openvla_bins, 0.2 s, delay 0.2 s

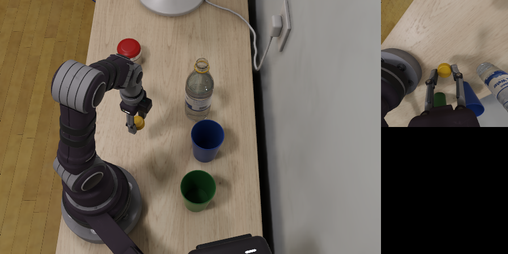R -118 -14 867, -4 43 90, 44 -80 40, 31. Camera 879, 4 -44 -90

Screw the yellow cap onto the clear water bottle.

148 104 108 128 118 106 0
